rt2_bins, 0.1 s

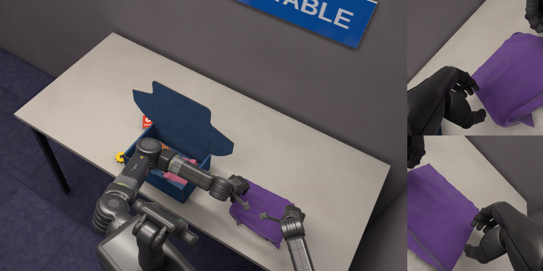R 545 -113 868, 2 1 -100, 91 41 3, 38, tips 15 21 124, 21 73 126, 4 73 125, -13 74 122, -28 75 109. L 495 86 868, 3 0 -100, -100 -7 -3, 38, tips 15 -20 124, 21 -73 125, 4 -73 125, -13 -74 122, -28 -76 109. Base. Camera -168 -320 2297, 43 40 -81, 72 -69 4

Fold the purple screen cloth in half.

0 129 128 125 128 128 128 155 128 128 128 128 128 128 128 128 128 128 128 128 128 128 128 129 128 124 128 128 128 154 128 128 128 128 128 128 128 128 128 128 128 128 128 128 128 128 128 128
